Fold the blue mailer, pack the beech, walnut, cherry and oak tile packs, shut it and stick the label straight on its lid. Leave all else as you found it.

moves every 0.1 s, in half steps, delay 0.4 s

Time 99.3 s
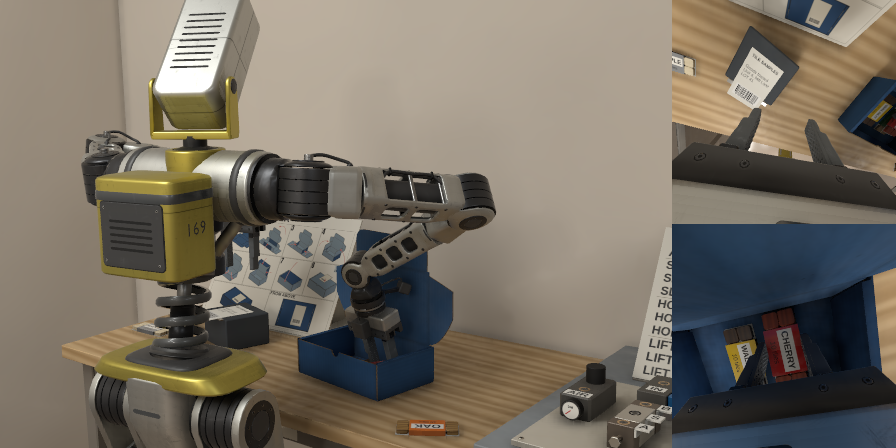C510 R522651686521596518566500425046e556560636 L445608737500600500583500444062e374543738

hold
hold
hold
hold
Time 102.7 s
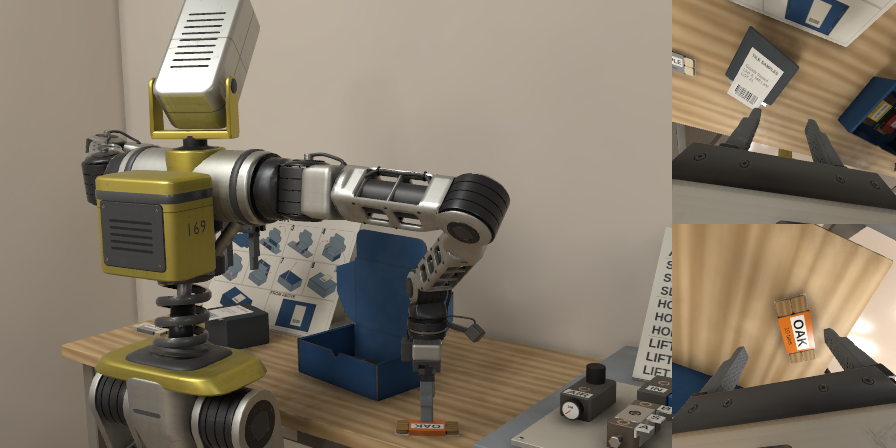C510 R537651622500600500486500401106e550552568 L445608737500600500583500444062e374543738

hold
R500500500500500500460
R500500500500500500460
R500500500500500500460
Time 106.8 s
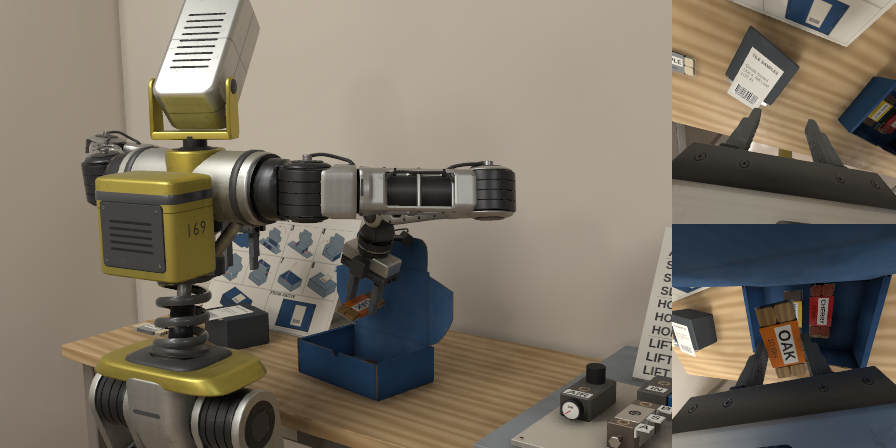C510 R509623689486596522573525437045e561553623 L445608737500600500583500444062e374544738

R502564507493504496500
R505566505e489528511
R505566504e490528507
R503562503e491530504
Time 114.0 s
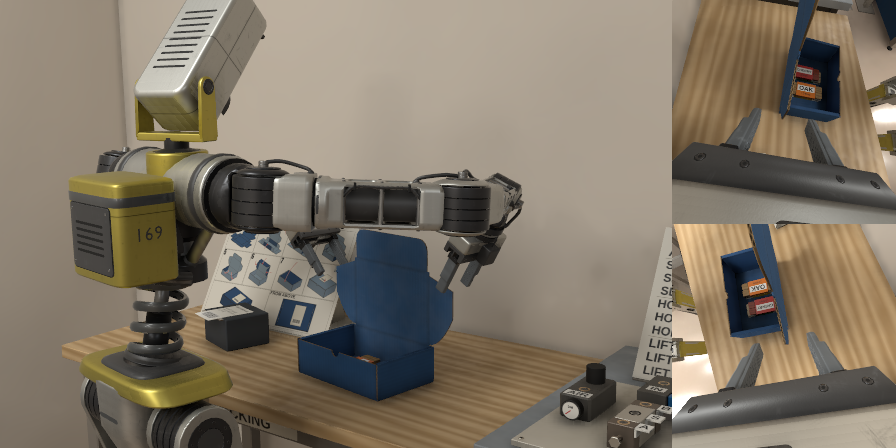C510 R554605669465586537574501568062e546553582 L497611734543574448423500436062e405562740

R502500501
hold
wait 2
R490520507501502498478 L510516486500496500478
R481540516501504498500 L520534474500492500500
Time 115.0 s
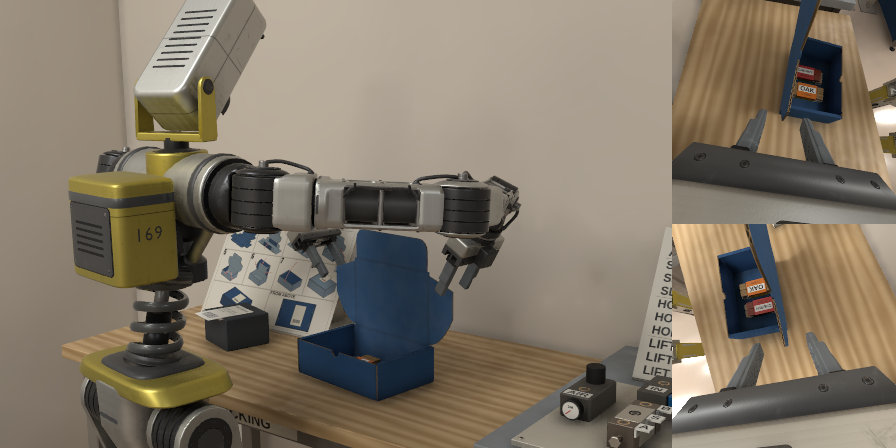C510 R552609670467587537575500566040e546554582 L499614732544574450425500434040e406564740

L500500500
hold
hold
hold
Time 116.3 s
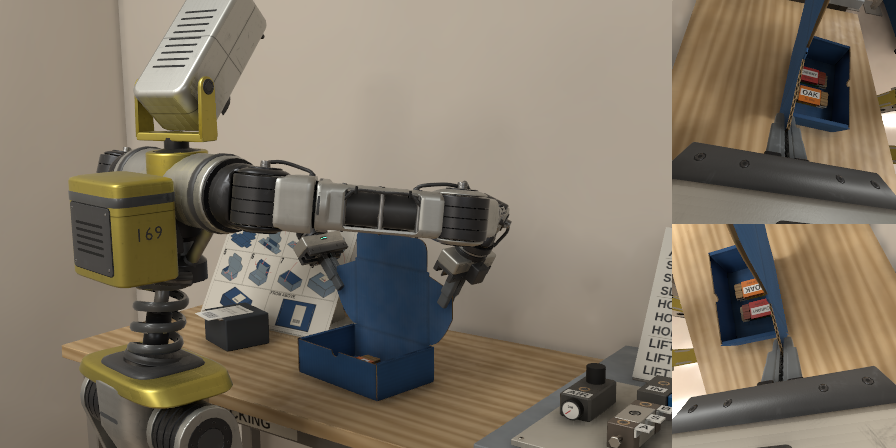C510 R550615673467587538575500566002e546557584 L502619729544574450425500433002e408565739

R491500493501534498500 L493500494500470500500
R484502489501550498500 L487502486502454499500
R480502488501558498500e498482454 L484502481502444499500
R480502490502556499500e498476462 L485502479502446499500
R483502493502550499500e498484477 L489504480501452498500
R485502496500546500500 L493504481500454500500
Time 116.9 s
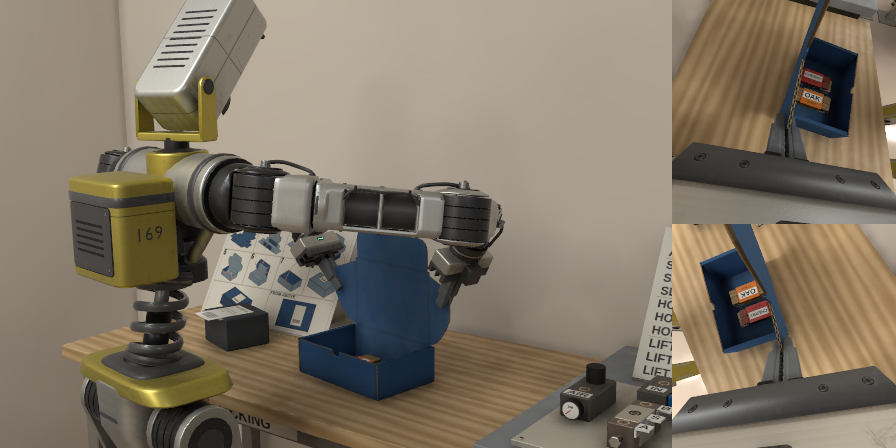C510 R548615671477586545588499547002e546556577 L500619727555574461441501419002e400563740

R486500498499546502500e500508494 L495504480498456501500e491518495
R485502500499548502500e499516502 L497504481498454501500e496544491
R483502502502552501500 L500504479500448500500e507552490
R479504502502558499500 L501506475501442498500
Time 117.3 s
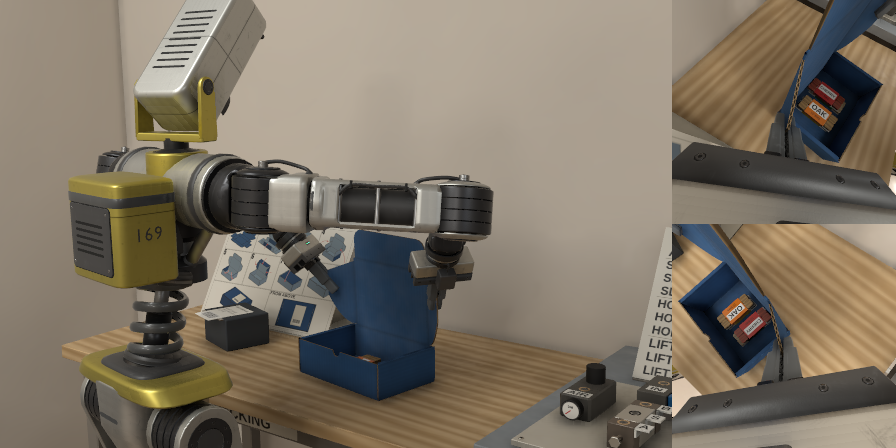C510 R544615670497585552599497510002e545552571 L498619723567573485475503403002e392559741

R474506503507564498500 L501508473502436494500
R472508503512566495500 L504512472503434488500
R472510503514564494500 L504512472504436485500
R472512503519558493500 L503514474505442481500
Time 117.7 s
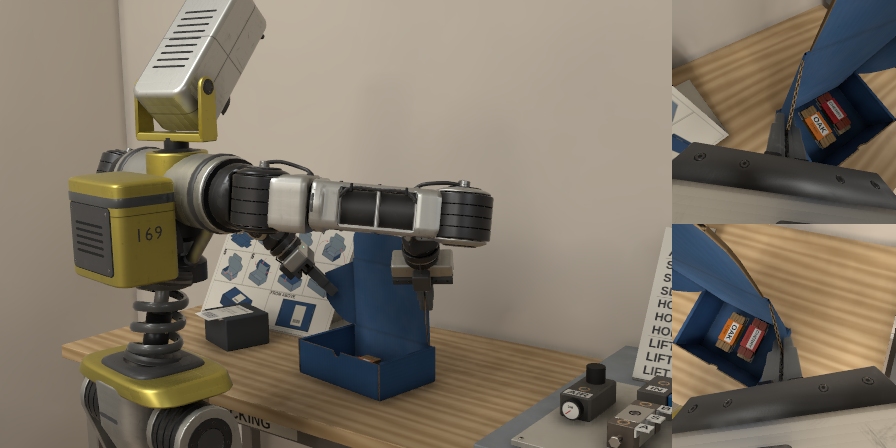C510 R540615670518584551596497471002e545556573 L497619718569571512514503401002e393570738

R473512499521548491500 L501516475506450477500
R476516496523534486500 L497520481511464476500e534552460
R479520492524520482500 L492522483516478473500e513540468
R479524486525510476500e485540510 L487526486520490472500e493536473
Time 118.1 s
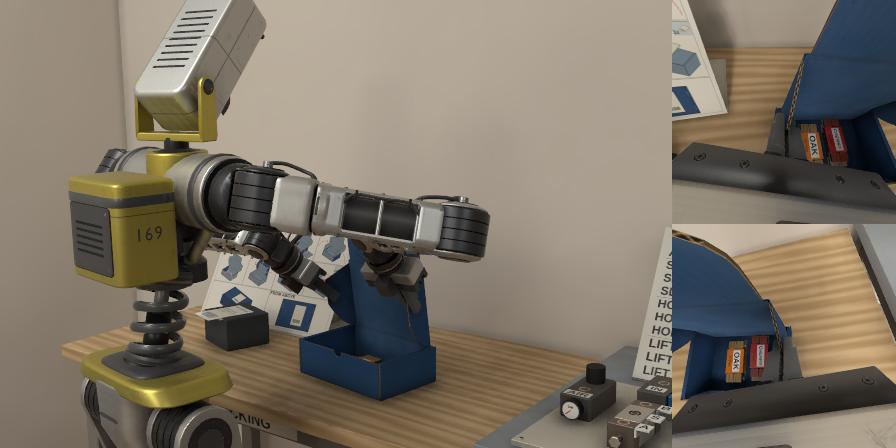C510 R535616670546576545571499430002e544565583 L498621712564561547558502419002e406586731

R480526484524502473500 L485530487523498471500e486532477
R483528485523498471500 L486530490524502473500e485526479
R487528488520496472500 L488530492523502475500e489522480
R491524489517494476500 L489528495522504479500
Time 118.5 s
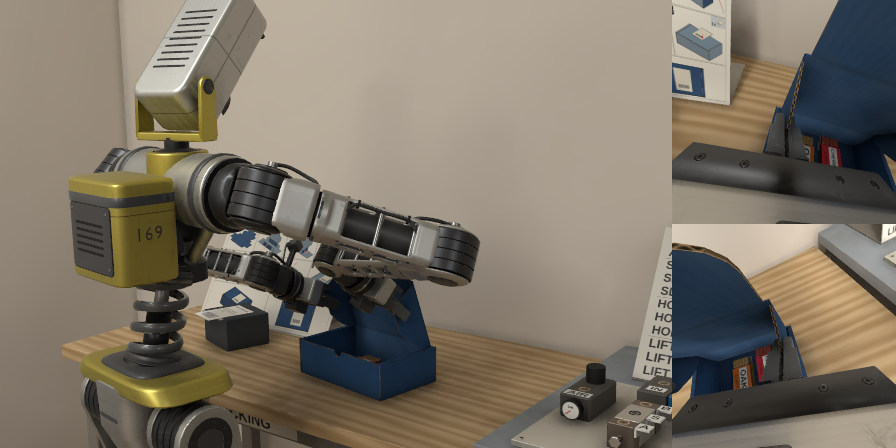C510 R530620669565559549558504418002e541575589 L496624708565541565572496431002e410596723

R494520492512494478500 L490524497519506484500
R497512497 L494516498510502493500
R498504499501500498500
hold
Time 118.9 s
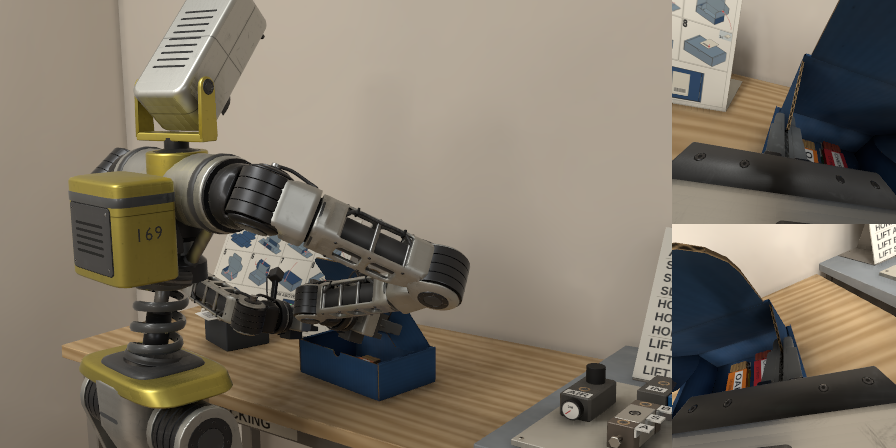C510 R527626665573534559561505421002e538583589 L494630706572514568569495428002e407601719

hold
R500500500498500501540
R500500500498500501540
R500500500499500502540
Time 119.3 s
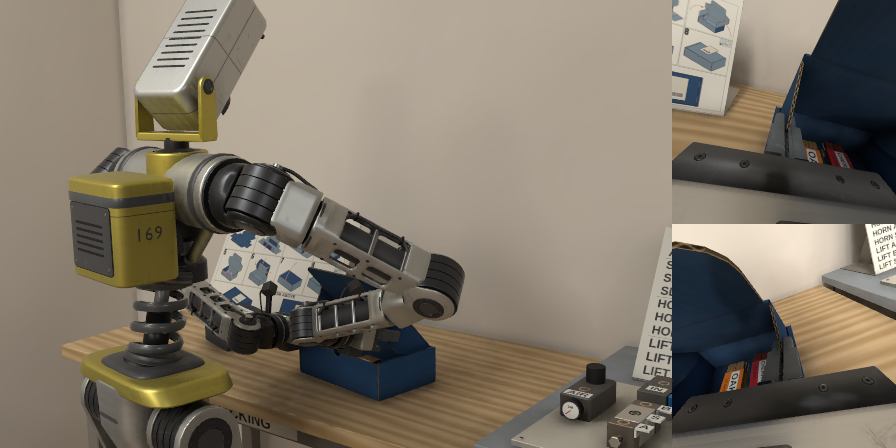C510 R526627665575528560562504422002e536585589 L493631706573508568568496427002e407602718

R502500501499500502525
hold
hold
R493498494
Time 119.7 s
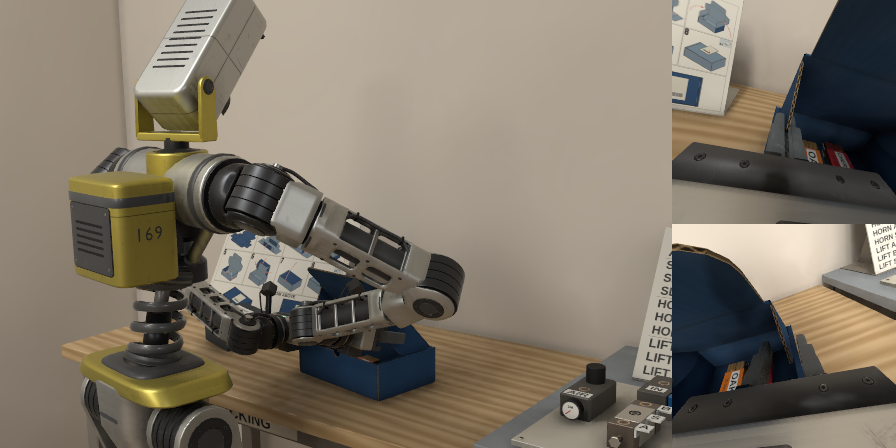C510 R526627665574529560562504422044e537585589 L493631706573507568568496427002e407602718

R472488475498500499500
R457486455493498496500
R479498449477494485500e496512463
R512514449461490475500e500502446
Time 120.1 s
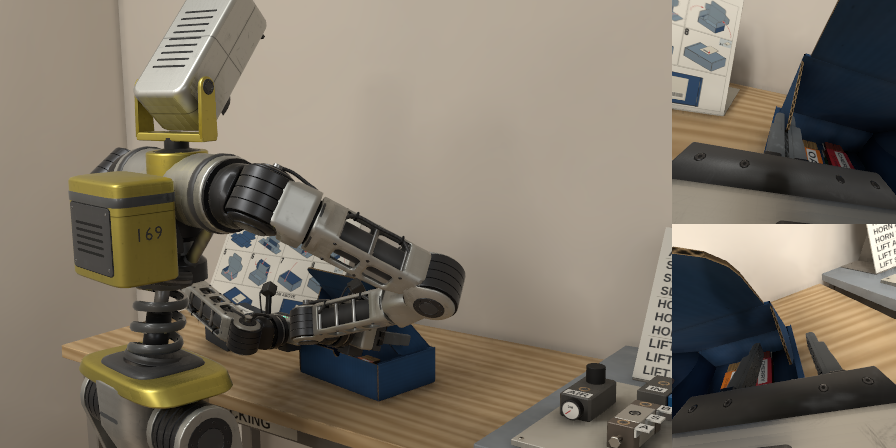C510 R526627665574529560562504422060e537585588 L493631706573507568568496427002e407602718

R532526451450486470500
R540528453446484469500e511476453
R542524460444482470500e510472455
R540514469445480474500
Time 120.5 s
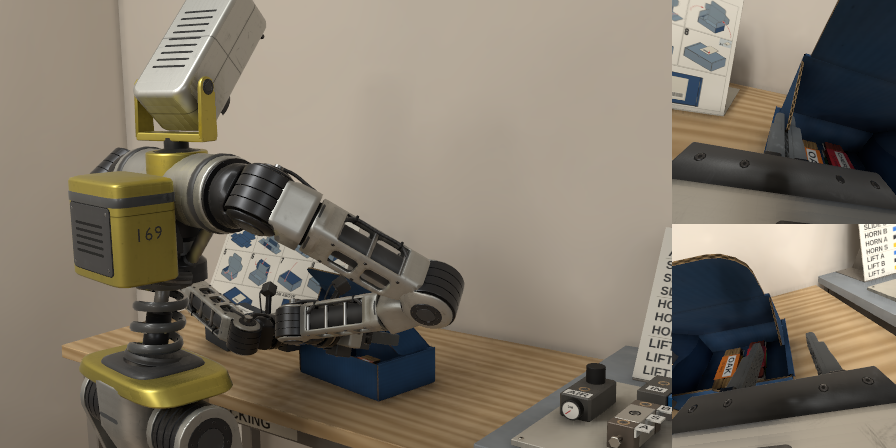C510 R522627654575532558565484426060e536587581 L493631706573507568568496427002e407602718

R535494493446478487500
R533474517446476500500
R526456540447476512500
R521444551447476519500e520436510
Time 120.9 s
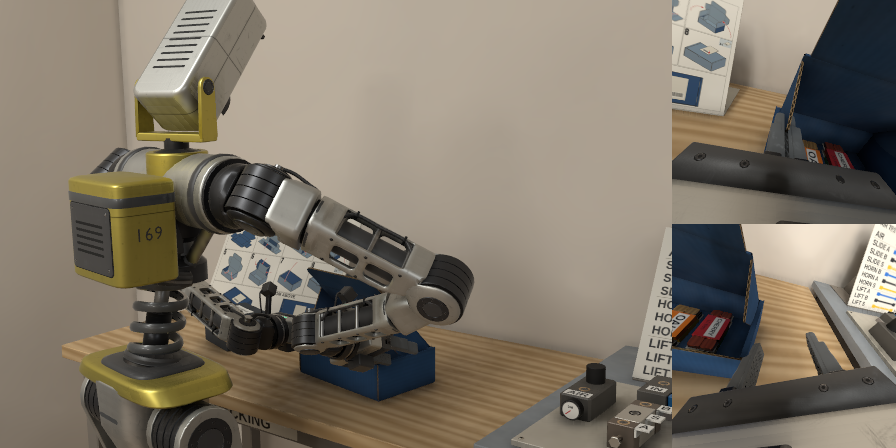C510 R530631645574539554566444450060e538580572 L493631706573507568568496427002e407602718

R518438555450474523500e513450514
R516438554452474524500e510464530
R507438556452474524500e512462555
R497442557451472526500e510452575
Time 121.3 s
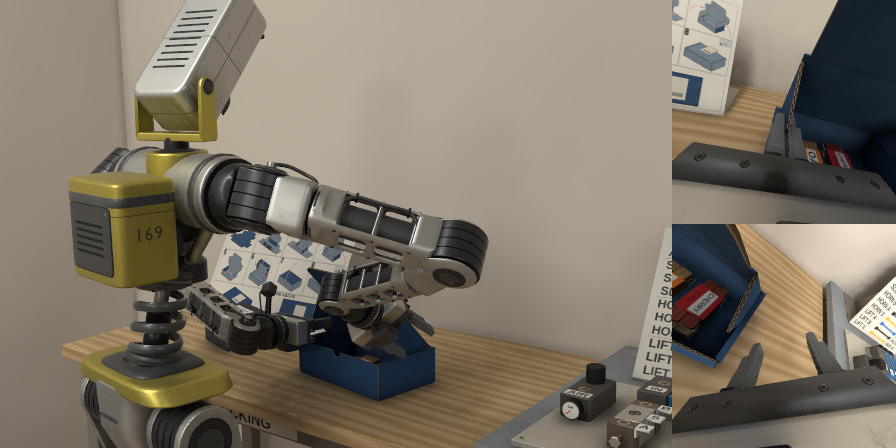C510 R536623653562564546575435488060e543565572 L493631706573507568568496427002e407602718

R472446557455470529500e502456592
R446456553461470529500e495464594
R423470551468472526500e485478598
R409478550472472527500e477490599
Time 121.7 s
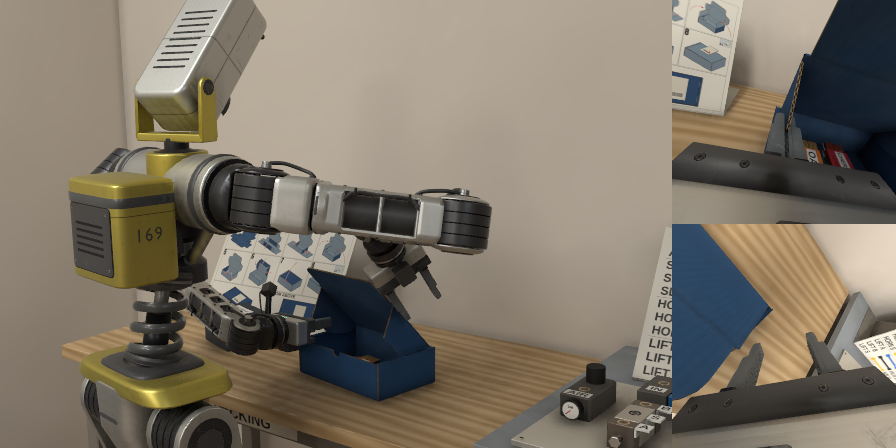C510 R539609665540587529585453525060e546556583 L493631706573507568568496427002e407602718

R401480549474472528500e472492594
R399482549476472527500e464492594
R422498534485480517500
R458526509499492502500
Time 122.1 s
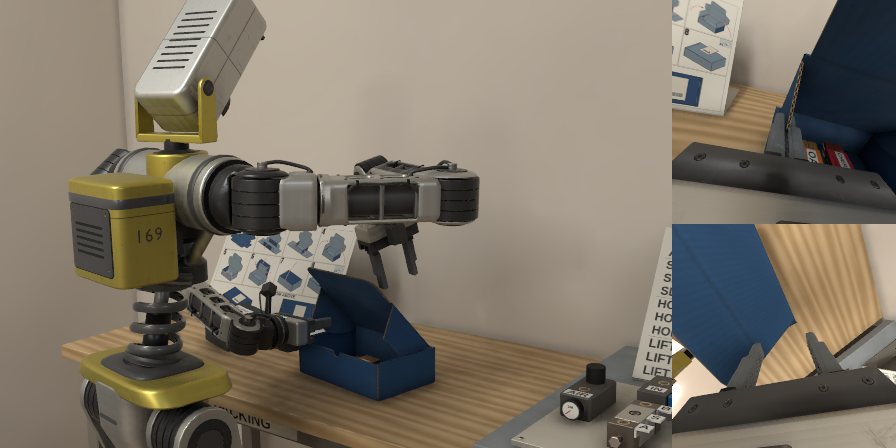C510 R523601677515598511583481552060e543550604 L493631706573507568568496427002e407602718

R480538488508498492500
R484528483514500485500
R486526484515500483500 L499504502497500503500
R489532487513500485500
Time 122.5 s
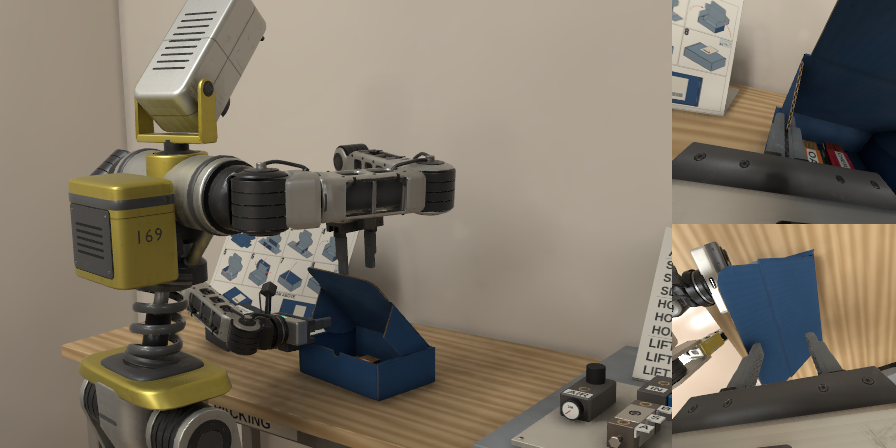C510 R507601684503600502576497565060e538551618 L493631706573507568568496427002e407603718

R494536490509500490500
R499540496e500532494
R506542500498500501500
R511542505492500506500
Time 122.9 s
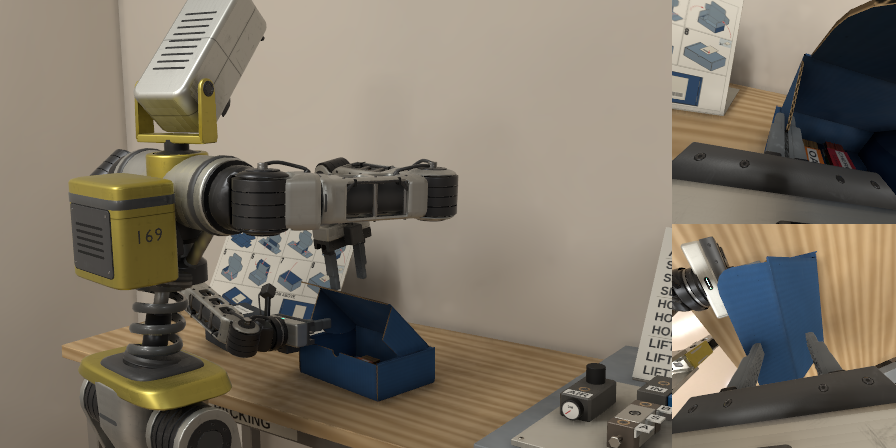C510 R504607681514598512574482564060e539553616 L493632706574506567568497426002e407603718

R514540508492500508500
R518534511491500510500 L501500502
R514524508494500507500
R510514503
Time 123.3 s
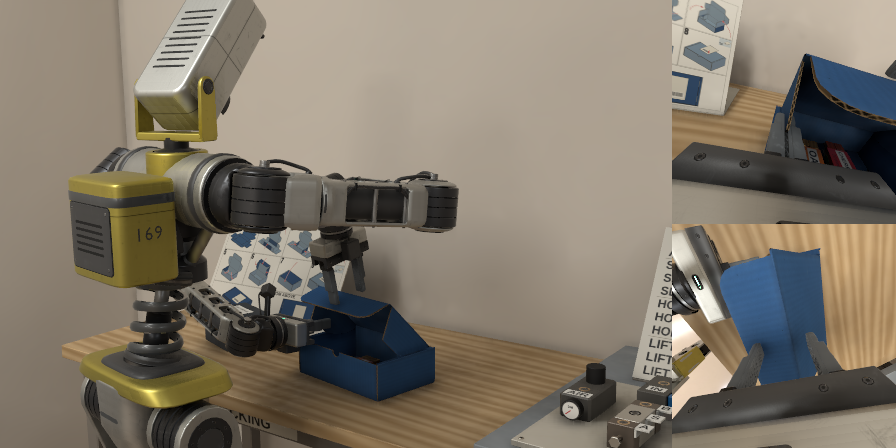C510 R504614681513598512575483564060e538558616 L493632706574507567568497426002e407602718

hold
R504506499
R504506499501502498484
R506508502501502496500
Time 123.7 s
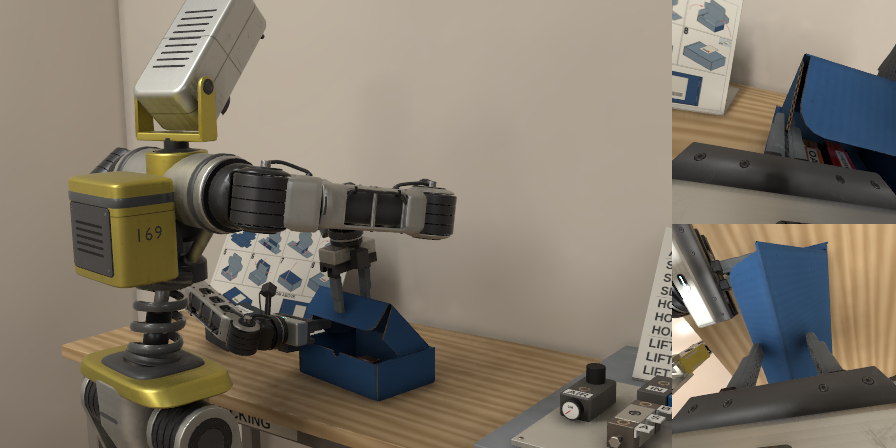C510 R506618683507599507575490565060e538560616 L493631706574508567568496426002e407602718

R509512505507500491500
R509514505510500488500
R512514508513500485497
R512512508512500487500
hold
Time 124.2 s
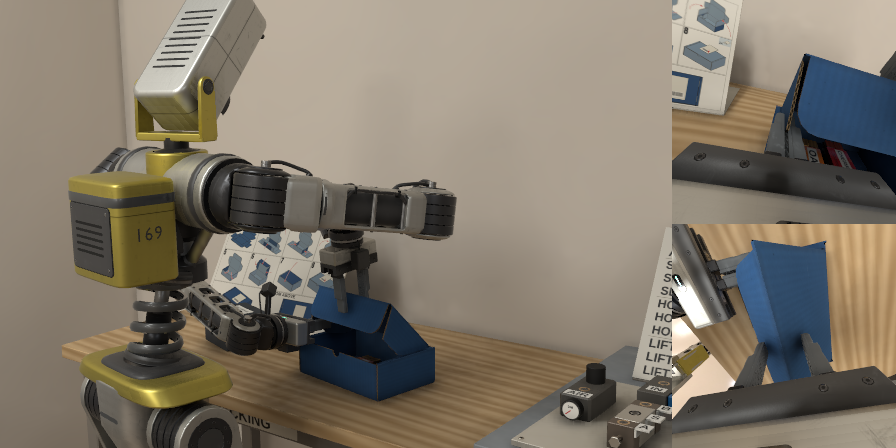C510 R507618683509599508575488565045e538560616 L493631706574508567568497426002e407602718

hold
hold
hold
hold
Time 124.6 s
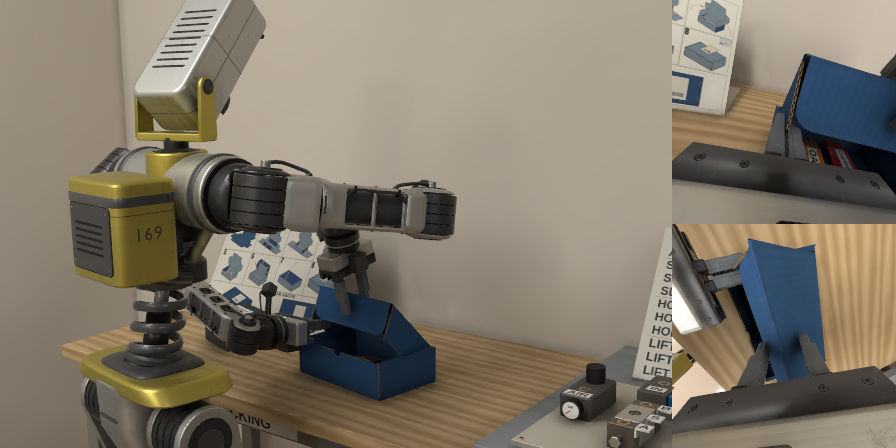C510 R508619685518597516573476564042e538560616 L493631706573508568568497427002e407602718

R500500500500500500500 L500500500500500500500
hold
hold
hold
hold
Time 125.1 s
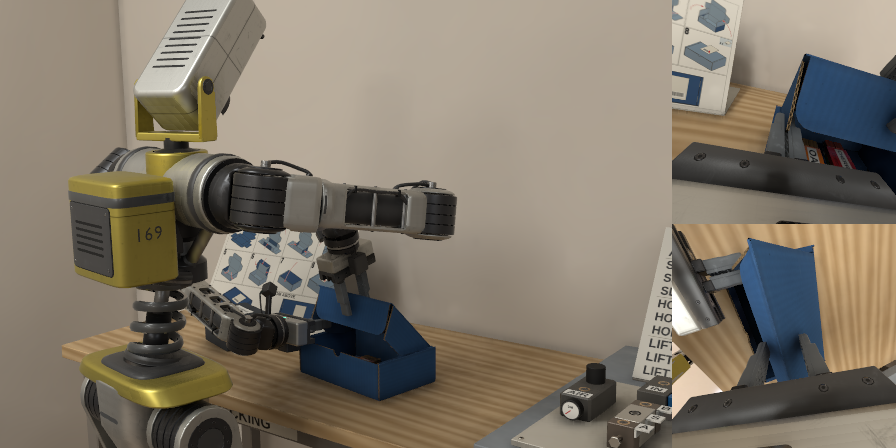C510 R508619685518597516573476564043e538560616 L493631706573508568568497427002e407602718

L500500500500500500514
hold
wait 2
L488500490
L464496471
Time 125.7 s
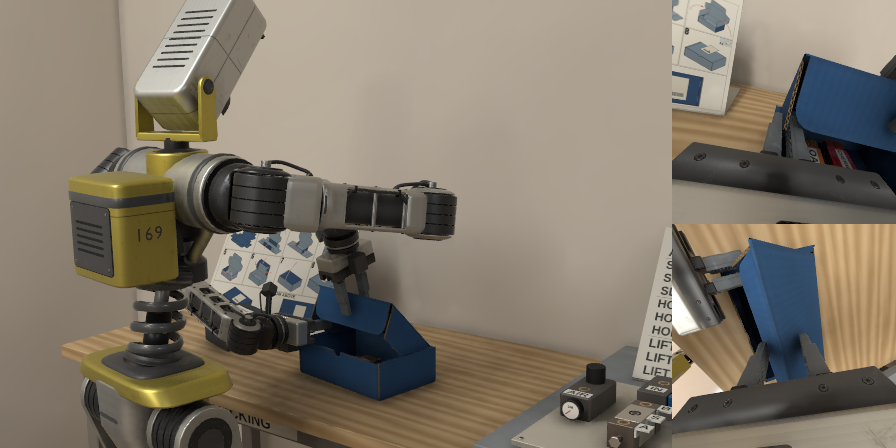C510 R508619685518597516573476564043e538560616 L493631706573508568568497427016e407602718

L446486470
L443474497
R500506500503500497500 L443466526e454468533
R502518494508502488500 L443460542e448456539
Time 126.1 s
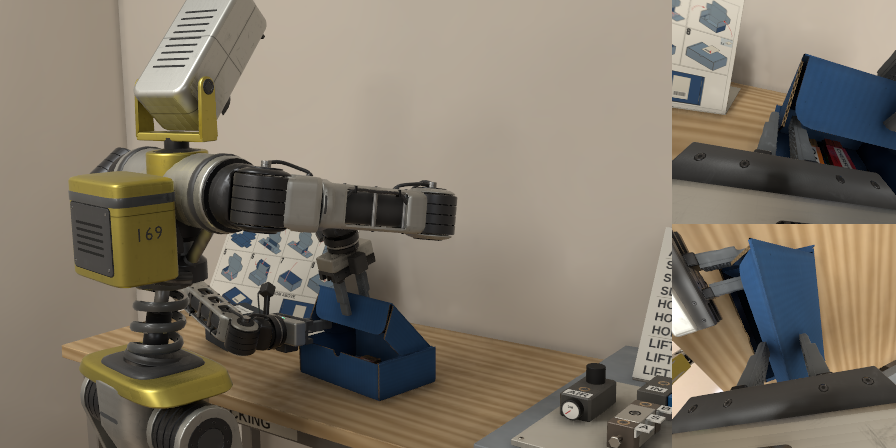C510 R508619685518597516573476564043e538560616 L490631703573508568568497427016e405603717

R501530488514504481500 L453462541e452460532
R493534488519502478500 L478480521
R491534487519500478500
R491536489519500478500
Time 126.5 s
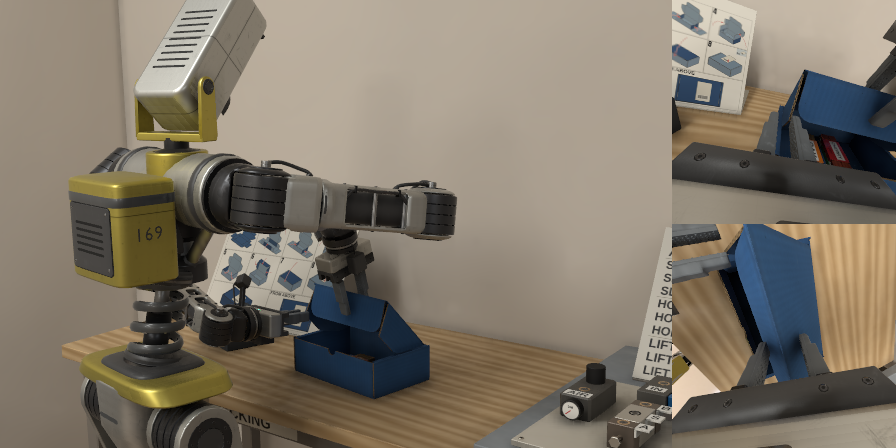C510 R508620685522596519572471563043e538561616 L477624706573508568568497427016e395597723

R492536492519500478500
R492536492518500480500
R493528494513500485500
R495516496506500493500
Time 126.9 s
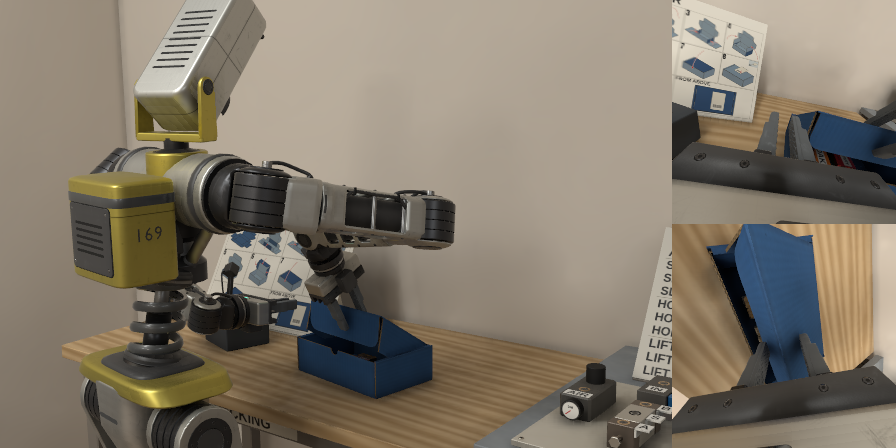C510 R506626682537587532566451557043e537565616 L474622709573508568568497427016e391595725

hold
hold
hold
hold
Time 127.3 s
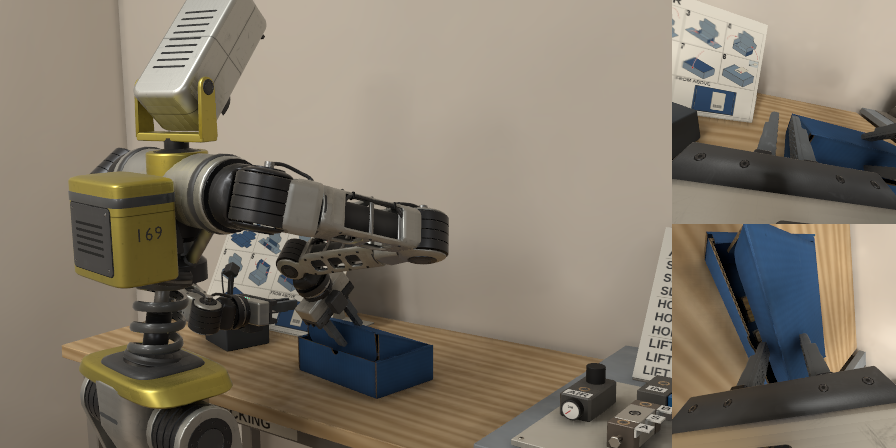C510 R505631681547578541560438551043e535570617 L474622709573508568568497427016e391595725

R497506497491500510509
R493512494482500520500
R493510494476500527500
R495510495472500532500
R495510495473500530500e505490495
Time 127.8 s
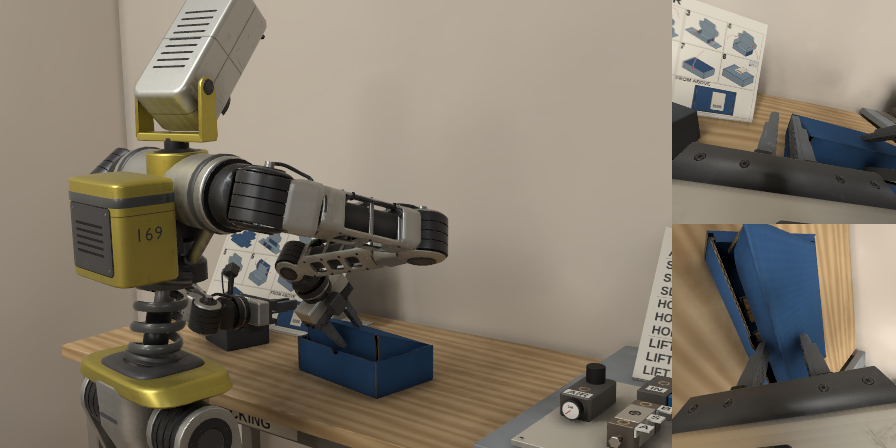C510 R504632681544581538561441553052e535570616 L474622709573508568568497427016e391595725

R495510495475500528500e502490501
R495510495476500527500
R495510496478500525500
R495510496479500523500
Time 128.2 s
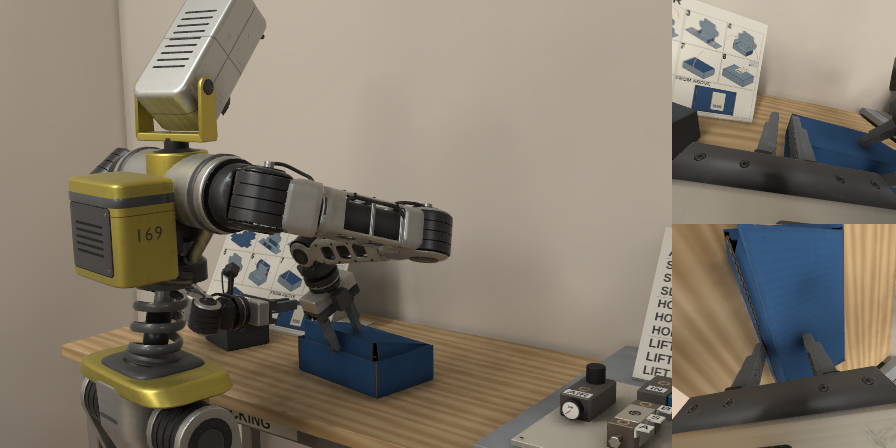C510 R503634680526594522571466561052e536569615 L474622709573508568568497427016e391595725

R495510496481500522500
R497512497485500517500
R497514497490500512500
R499514498494500507500
